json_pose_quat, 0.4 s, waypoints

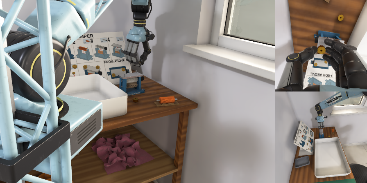R 886 49 163, 0 0 -100, -85 52 0, 23, tips 0 -23 175, 30 18 177, 0 23 178, -30 17 177. Camera -387 -409 522, 88 31 -36, 35 -94 4
{"arm": {"position": [0.886, 0.049, 0.163], "rotation": [0.001, 0.488, -0.873, 0.000], "gripper": 0.023, "thumb": [0.000, -0.023, 0.175], "index": [0.030, 0.018, 0.177], "middle": [0.000, 0.023, 0.178], "ring": [-0.030, 0.017, 0.177]}}

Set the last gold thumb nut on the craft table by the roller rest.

{"arm": {"position": [0.856, 0.011, 0.168], "rotation": [0.002, 0.128, -0.992, 0.004], "gripper": 0.008, "thumb": [0.000, -0.018, 0.174], "middle": [0.000, 0.016, 0.176]}}
